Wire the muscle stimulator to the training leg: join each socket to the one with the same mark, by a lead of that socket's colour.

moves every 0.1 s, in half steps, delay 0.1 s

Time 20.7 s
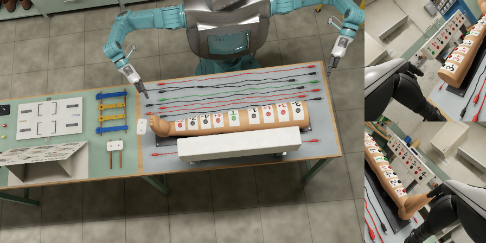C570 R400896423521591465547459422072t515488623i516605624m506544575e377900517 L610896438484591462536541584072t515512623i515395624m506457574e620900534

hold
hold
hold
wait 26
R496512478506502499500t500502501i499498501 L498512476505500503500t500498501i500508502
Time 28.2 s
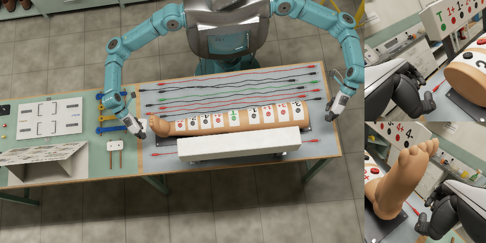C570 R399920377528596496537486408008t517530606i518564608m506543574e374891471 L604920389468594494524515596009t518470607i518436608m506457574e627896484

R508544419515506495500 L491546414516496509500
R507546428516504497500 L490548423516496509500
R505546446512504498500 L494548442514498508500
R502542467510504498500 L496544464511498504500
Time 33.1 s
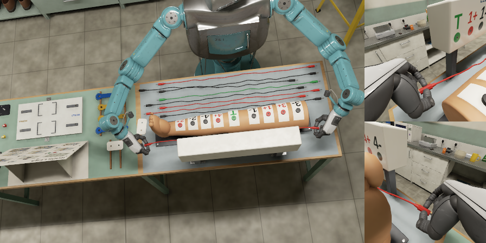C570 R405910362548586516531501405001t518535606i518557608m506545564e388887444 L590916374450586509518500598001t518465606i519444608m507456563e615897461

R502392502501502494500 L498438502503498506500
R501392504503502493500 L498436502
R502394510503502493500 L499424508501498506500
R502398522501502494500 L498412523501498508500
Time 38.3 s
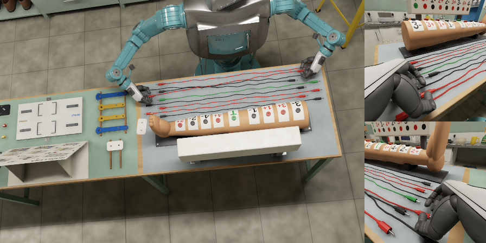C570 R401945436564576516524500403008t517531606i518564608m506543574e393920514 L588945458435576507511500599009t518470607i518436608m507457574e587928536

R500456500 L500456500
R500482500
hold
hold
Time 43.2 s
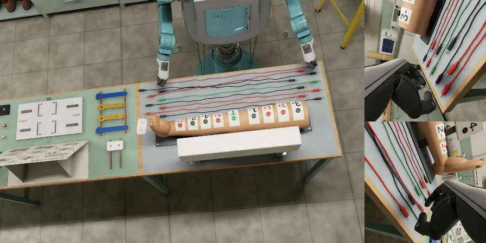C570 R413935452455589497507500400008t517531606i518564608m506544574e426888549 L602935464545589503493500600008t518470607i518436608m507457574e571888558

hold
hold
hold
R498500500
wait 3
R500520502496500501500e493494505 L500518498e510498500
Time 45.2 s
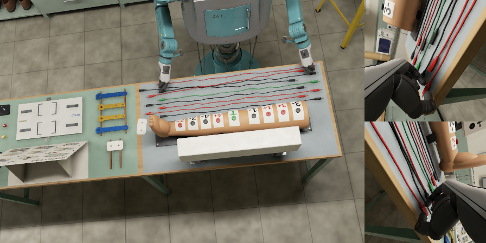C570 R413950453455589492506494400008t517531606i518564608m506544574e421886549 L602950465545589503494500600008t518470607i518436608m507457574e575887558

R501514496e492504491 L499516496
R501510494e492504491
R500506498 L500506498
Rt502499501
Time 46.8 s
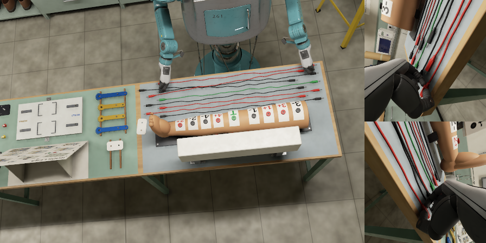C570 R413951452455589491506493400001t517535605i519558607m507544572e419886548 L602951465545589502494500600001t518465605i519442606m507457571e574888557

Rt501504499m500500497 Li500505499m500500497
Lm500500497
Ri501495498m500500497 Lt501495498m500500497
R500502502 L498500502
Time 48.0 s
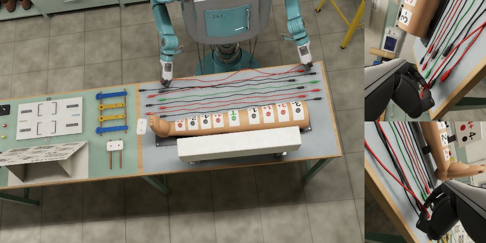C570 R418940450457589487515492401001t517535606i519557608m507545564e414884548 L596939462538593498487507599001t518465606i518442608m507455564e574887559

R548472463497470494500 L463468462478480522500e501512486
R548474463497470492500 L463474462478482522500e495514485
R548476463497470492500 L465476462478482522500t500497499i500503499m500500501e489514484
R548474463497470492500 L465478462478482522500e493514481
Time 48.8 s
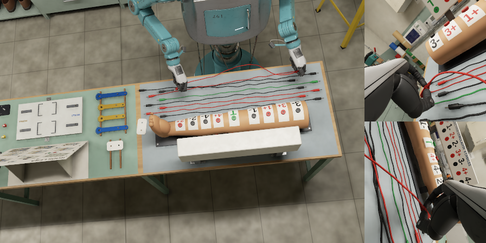C570 R440928434475591467555485418001t517535606i519557608m507544565e396885529 L580927445510596474455528585001t518465606i518443608m507456566e572892552

R549468469499470492500 L464474468478480522500e496514478
R552466471497470494500t501503499i500497498 L464472468478482522500e494514477
R552464472497470494500t501504499i500496498 L464472468478482524500e493512475
R552462472497470492500t501503499i500497498 L464470470478482524500e493512475
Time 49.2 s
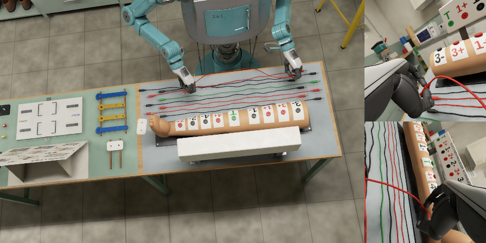C570 R453920427488591461573481434001t517535606i519557608m507544565e389884511 L570920437498590456437533570001t518465606i519443608m507456566e571895546

R552458472497470492500 L465468472480482524500e493514473
R552458474497470494500t500502499 L465466474480482524500e493514471
R553456476497470494500t500503499 L465466474478482524500e495514470
R553454478497470494500t500502499 L465466476478482524500e494514467
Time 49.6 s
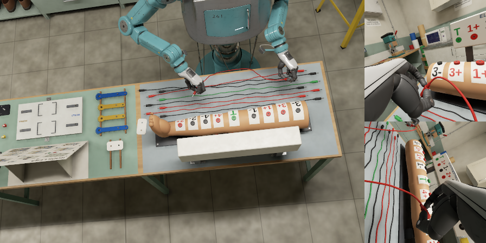C570 R464912421501591458584476452001t517534606i518557608m507544565e388883495 L563913430490581442423530556001t518465606i519443608m507456566e569898540

R555450478499470494500 L465466476478482524500e494514465
R555448478499470494500 L465466476478480524500e489512461
R557448476497470494500 L465468476480480524500e481512463
R557448476497470492500m500500501 L465470476480482524500e475512464
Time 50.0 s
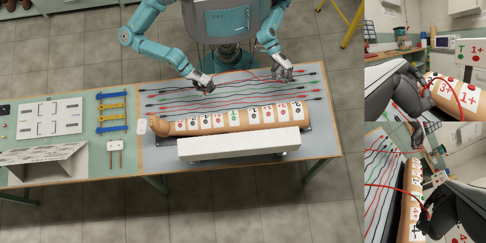C570 R477901416514590458592473472001t517534606i519557607m507544565e391881480 L555905424486568428411523539001t518465606i519443608m507456566e567901532

R557448476497470492500 L467472475478482524500e475510464
R557448476497470494500 L469474475478482524500e477510461
R559450475497472494500 L469478475478482524500e479508459
R553456476499476494500 L473488474478482524500e483506460
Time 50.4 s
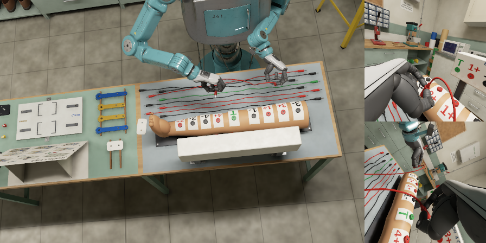C570 R489890411527588460595468493001t517534606i519557607m507544566e398878465 L548899418486553416403512523001t518465606i519443608m507456566e561903524

R543464478499480496500 L477498476480482522500e489504461
R530476485498486498500 L484502480483486517500e495502470
R513490494 L494502491492494510500e497500484
L500500498e499500496
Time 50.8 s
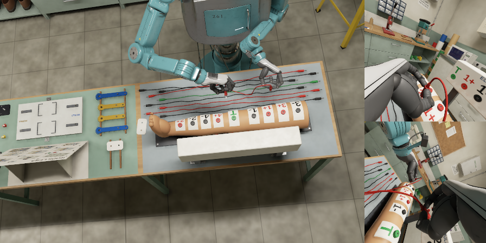C570 R498883408533587463594466506001t517534606i519557607m507544566e404876457 L544897413490539408401500511001t518465606i519443608m507456566e560904518

hold
L500500500500500500500
R500500498
hold
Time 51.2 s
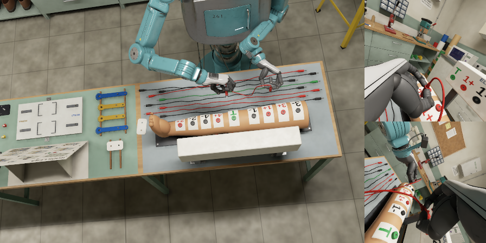C570 R498883408533587463594466506001t517534606i519557607m507544566e404876457 L544897413490539408401500511001t518465606i519443608m507456566e560904518

hold
hold
L495494470e509502458
L490488441e517500414
L488486423502500498500t501497499e520494393
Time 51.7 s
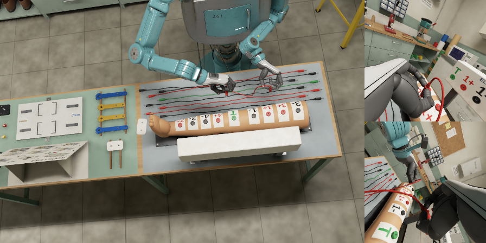C570 R498883408533587463594466506001t517534606i519557607m507544566e404876457 L543896409490539408401500511001t518465606i519443608m507456566e562904509

L488492421e517486400
L490512435e506486430
L494536452t501496498i500504498m500500499e498492464
L495546474500500500500t501495498m500500498e498498488
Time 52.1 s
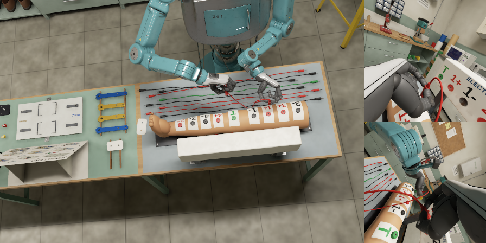C570 R498883407533587463594466506001t517534606i519557607m507544566e404876457 L541896395490539409401501511001t518465606i519443608m507456566e564902495

L499540492t501496498
L500524500t500497499i500503499
hold
Lm500500501
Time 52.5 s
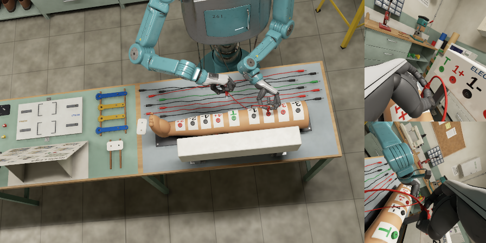C570 R498883408533587463594466506001t517534606i519557607m507544566e404876457 L541904392491539409401501511001t518465606i518443608m507456564e563902494

hold
L500502502
L500506500502500498500
L502510498501500496500
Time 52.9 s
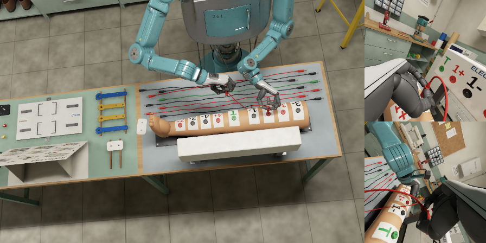C570 R498883407533587463594466506001t517534606i519557607m507544566e404876457 L541905392490539409401501511001t518465606i518443608m507456565e563902494

L503512495
L504512497500500498500
L504510497
L504512497
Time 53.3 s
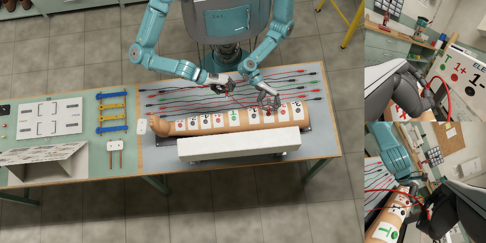C570 R498883407533587463594466506001t517534606i519557607m507544566e404876457 L542907392491540409401503511001t518465606i518443608m507456565e564902494

L502512498
L498510500
hold
Li501504498
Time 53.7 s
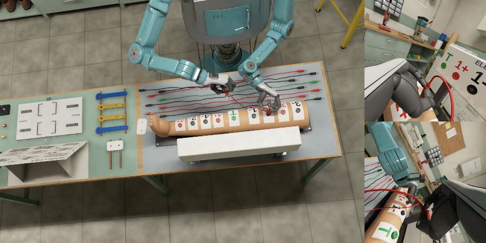C570 R498883408533587463594466506001t517534606i519557607m507544566e404876457 L542909391491540409401503511001t518465606i518443608m507456565e564902494

Lt500496498
Lt500495498i501505497m500500499
Li501506497m500499498
Lt500491496i501508495m500500499
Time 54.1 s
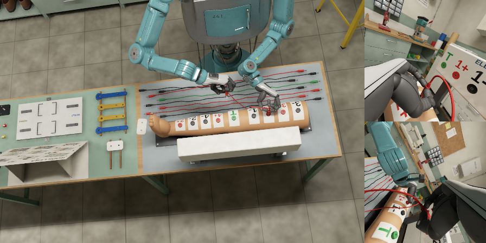C570 R498883408533587463594466506001t517534606i519557607m507544566e404876457 L542909391491540409401503511001t518465606i519443608m507456565e564902494

Lt501484491i503515490m500500501
L498504498t503476484i505522483m500500501
Lt503475483i506523482m499500500
Lm500500499
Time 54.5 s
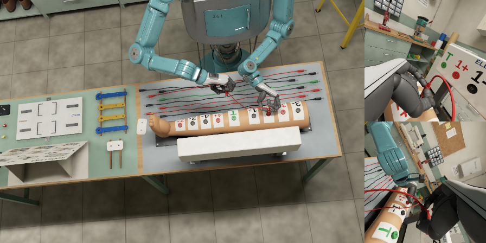C570 R498883408533587463594466506001t517534606i519557607m507544566e404876457 L542909391491540409401503511001t519465606i519443608m507455565e563902494

L500506500t503475482m500500498
L498508500
L498512500
L496516501
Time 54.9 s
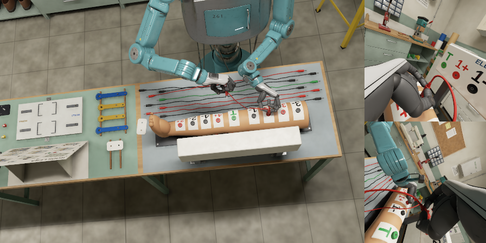C570 R498883408533587463594466506001t517534606i519557607m507544566e404876457 L542909391492540409401503511001t519465607i518443608m507455563e563902494

L494520501
L494518501
L492522503
L492522503
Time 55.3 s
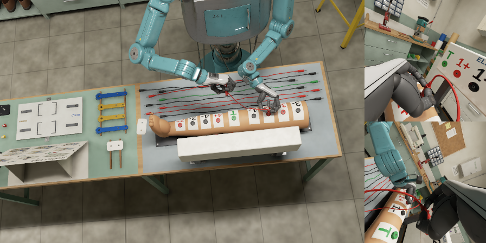C570 R498883408533587463594466506001t517534606i519557607m507544566e404876457 L542911391492539408401504510000t521464607i518443608m507455563e563902495

L492520501
L492518501
Lt498477483i506525480
hold
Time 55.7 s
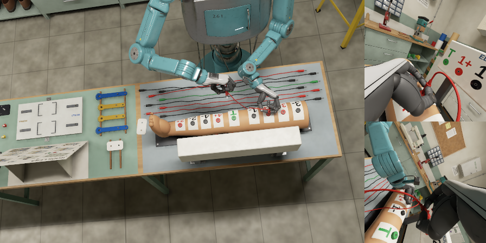C570 R498883408533587463594466506001t517534606i519557607m507544566e404876457 L542913391492539408401504510000t523463606i518442609m507455563e563902495

hold
L494512503
L494514501
L494516501
L492518501
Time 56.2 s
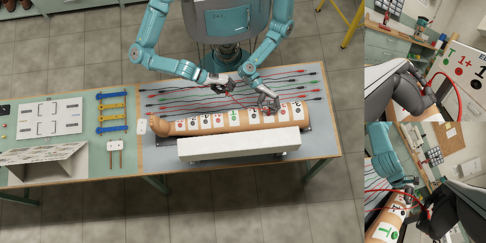C570 R498883408533587463594466506001t517534606i519557607m507544566e404876457 L542913391492539408401504510000t523463606i519442609m507455563e563902495

L490520502
Lt499477482i506524481
L491520504
L493520505
L492520503
hold
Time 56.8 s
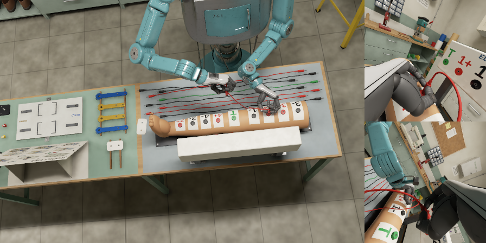C570 R498883408533587463594466506001t517534606i519557607m507544566e404876457 L542913391492539408401504510000t523463606i518442609m507455563e563902495

hold
L496510501t499487492i503514492
L498502500t500500499i500501500
L498500500t500501500i500499500
L498498500t500502500i500498500
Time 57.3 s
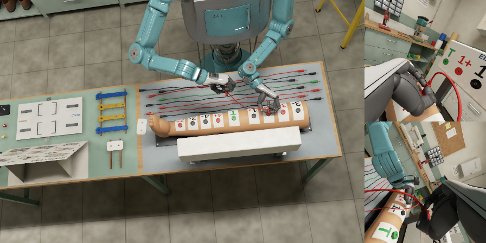C570 R498883408533587463594466506001t517534606i519557607m507544566e404877457 L541913392492540409401504511000t523463606i518441609m507455563e563902495

Lt500503501i500498500
L500498500t500503500i500498500
L502498510t498507500i499493499m500501504e509500503
L504498522t496506500i499495499m500502507
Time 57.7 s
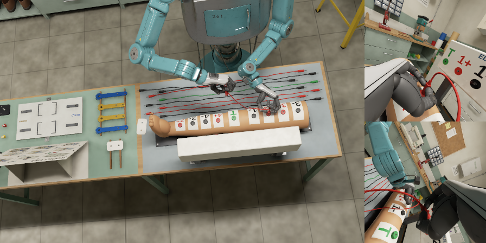C570 R498883407533587463594466506001t517534606i519557607m507544566e404876457 L541913392491540409401503511004t523466606i518439609m507455563e563902495

L504492534m500502508
L506486546502502498500t497502500m500500506
L514476556507508493500m500499505
L522470565514514485500e551498546
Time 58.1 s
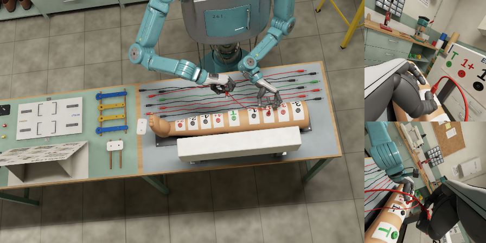C570 R498883407533587463594466506001t517534606i519557607m507544566e404876457 L542910400491541409401504512011t519472606i517434608m507457571e568903503

L528474566519518480500t499500500e563492544
L532484563521520480500t499498500i500503499e569488543
L535496559520520478500t500495499i501505498e568484541
L534504553520520476500t500498500i500502500e567480535
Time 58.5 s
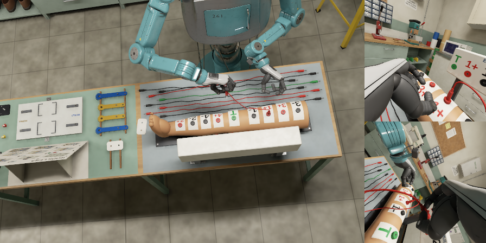C570 R498883408533587463594466506001t517534606i519557607m507544566e404876457 L548906414485555418405515527010t518471606i518435608m507457574e582901512

L535512547522518476500t501495498i501505498m500500499e564474529
L534518541522518476500t500501501i500499501m500500501e561472526
L533520537520520476500e561470522
L533522535520520476500e558468518
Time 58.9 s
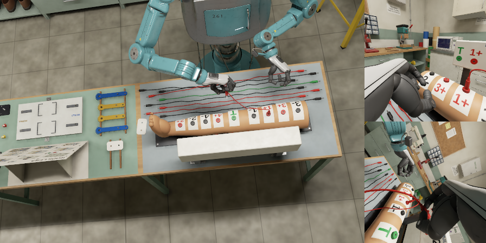C570 R498883408533587463594466506001t517534606i519557607m507544566e404876457 L556910425485570430413525543005t518468606i518438607m507457574e596895518

L532526533520518476500e555464513
L532528529520518476500
L531528527522518476500
L531528527522518476500
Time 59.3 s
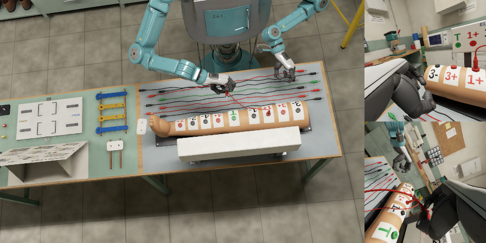C570 R498883407533587463594466506001t517534606i519557607m507544566e404876457 L562915431489580441424531557008t518469607i518437608m507457575e605889520

L531526527522520476500
L531526527520520476500
L529526525520518476500
L529526525522518476500
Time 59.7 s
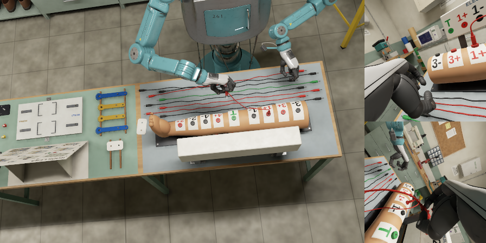C570 R498883407533587463594466506001t517534606i519557607m507544566e404876457 L570922438498590457441533574008t518469607i518437608m507457575e615879521

L529524523522520476500
L529524523522520478500
L529522525522520478500
L527520526520520478500
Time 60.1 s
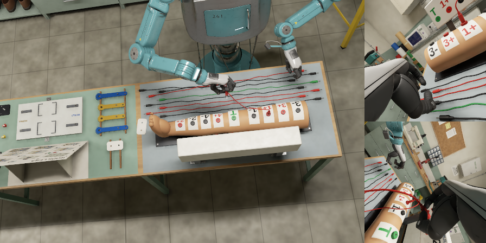C570 R498883407533587463594466506001t517534606i519557607m507544566e404876457 L575926444508595470456530585008t518469607i518437608m507457575e620874521

L525518524520518476500
L525518526522518476500
L525514526522520478500
L523512526522520478500
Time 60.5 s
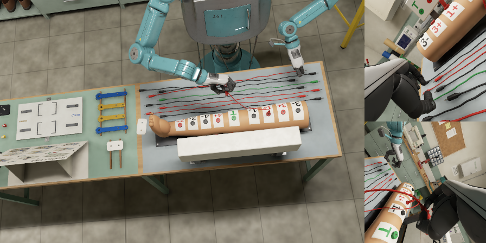C570 R498883407533587463594466506001t517534606i519557607m507544566e404876457 L582931450523596485476520595008t518469607i518437608m507457575e625867519

L521512527522518476500
L519514525522518476500
L514518522520520478500
L509518519519518478500
